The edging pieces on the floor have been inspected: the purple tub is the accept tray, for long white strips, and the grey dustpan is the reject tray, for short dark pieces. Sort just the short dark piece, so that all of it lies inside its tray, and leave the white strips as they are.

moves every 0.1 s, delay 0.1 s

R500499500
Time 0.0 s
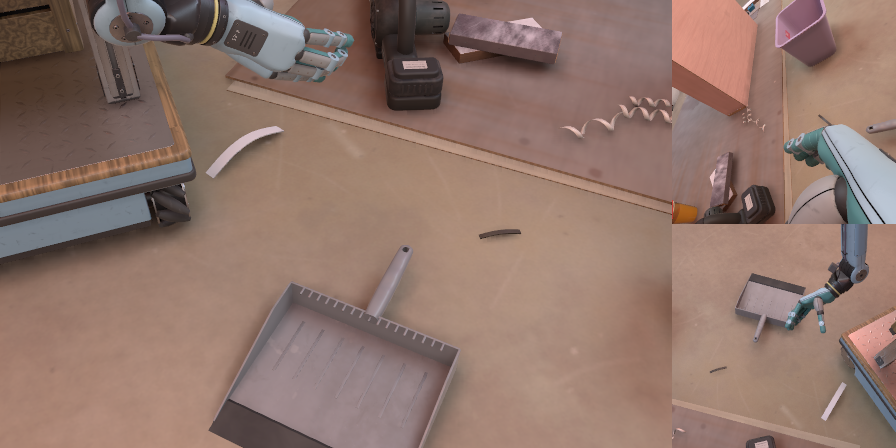C547 R492609437535532588579539454096t515488623i521606624m504606625r487607622l472604602e450493378

Rm500498500
Ri498500500m500481499r500489501l500498501
Ri496500500m500456485r500458494l502476507
Ri495500500m502444462r502436467l506446496
Rm502458456r503448447l507439468
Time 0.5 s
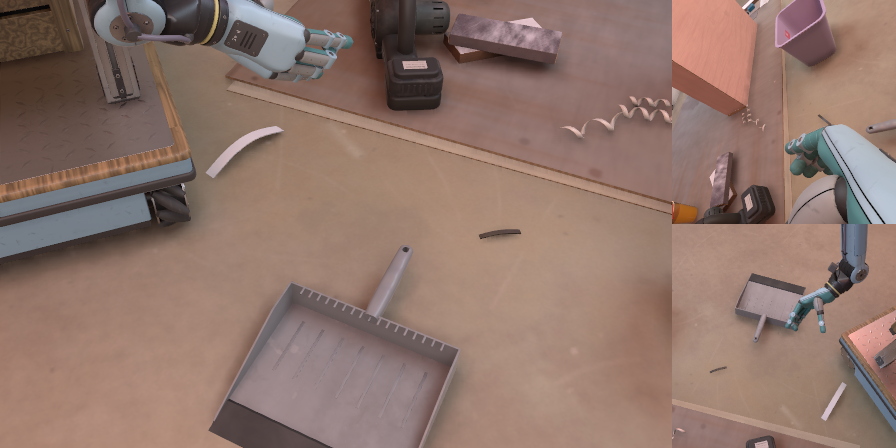C547 R492609437535532588579539454086t515488623i518605624m504573618r487578620l473590608e450493378

Ri498500500m502482468r502476456l504462454
Rl502488463
Rm500499494l500500483
Ri499500500m500500496r500501495l501500494
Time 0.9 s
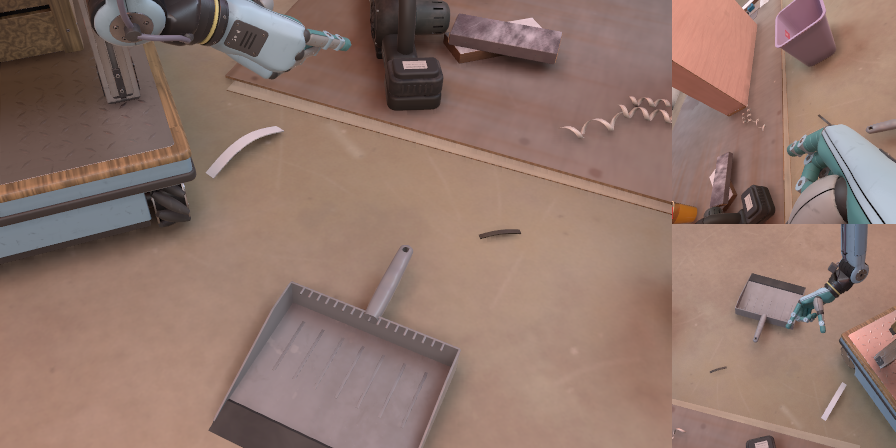C547 R492609437535532588579539454071t515488623i516605624m506544578r490539571l478539563e450493378

R504505500498502500500t500503501i500496501
R511514499496504501500t500507501i500493501m500500498
R520525498493507503500t500510501i500490501
R528534498490509504500t500511500i500490500
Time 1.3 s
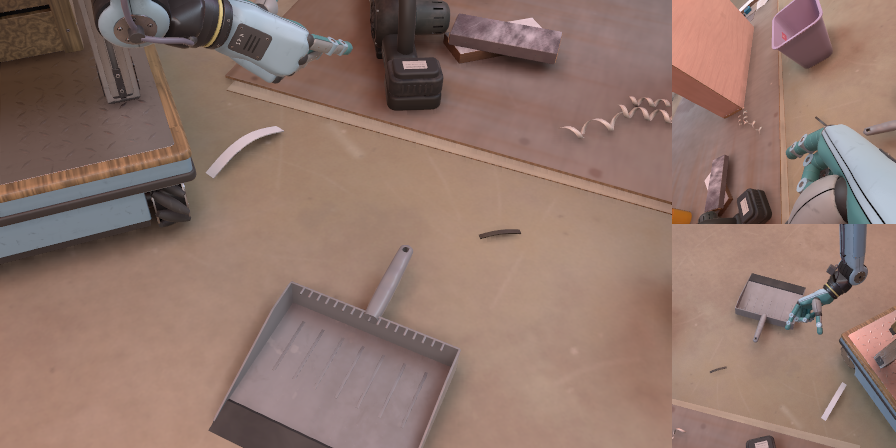C547 R495613437538536585577539449061t515495624i515598625m506544574r490540566l479539559e452496380

R534540497488511505500t500509499i500490496
R537545497487513505500t500509495i500490491e525525541
R539547496486514505500t500511488i500490487e525528545
R540548497486514505500t501512484i501491486e524530549
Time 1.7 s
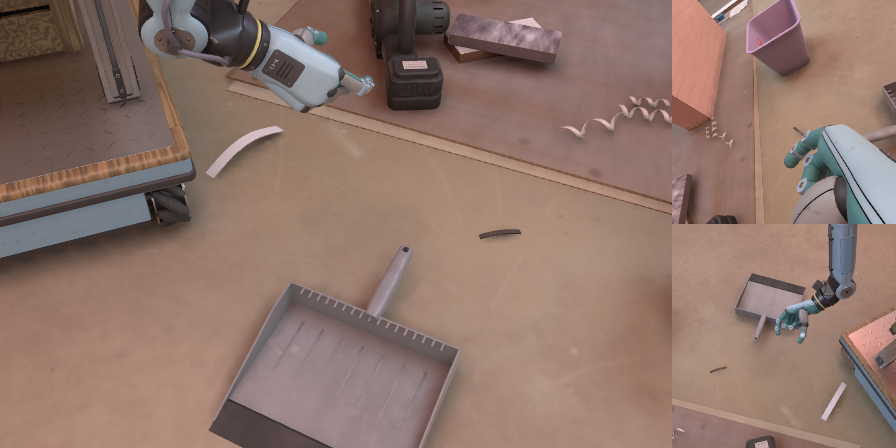C547 R505626435545547576569536437043t515506622i515585619m506544574r490540566l479539559e458501388

R540548496486514505500t500508489i500496493
R540548497486514505500t500504493i500497496
R540549497485515505500t499501500i500499500
R541549497485515506500t500506499i501494498m500500498r500500498l500501498
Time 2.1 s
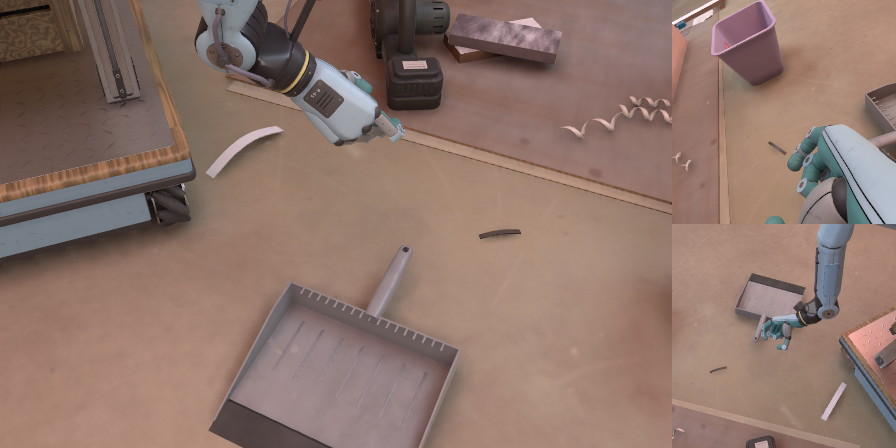C547 R519642433552560560556529422029t516516608i516578609m506544574r490540566l479539559e465512402

R541549497485515506500t500500499i500501500m501500500r500500499l500501500
R541548496486514506500t501505498i501496498m500500499r500500499l500500499e508546557
R541549496486514505500t501498499i500502500m500500501r500500501l500500501e505551558
R542549497485514505500t500499500l500499501e502558557
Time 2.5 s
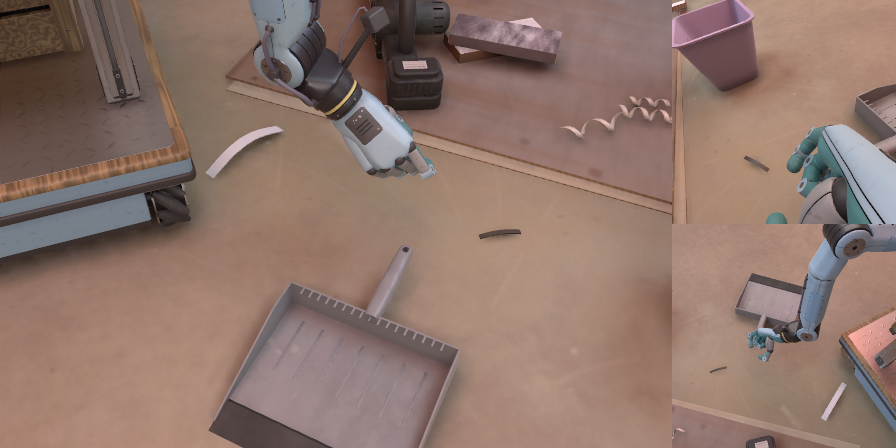C547 R533659431556572541541518411025t516519607i517575607m506544573r490540565l479539558e470525419

R542548498485515505500t500498500e500565550
R542548498485514505500
R539545499487513505500
R534541499488512505500
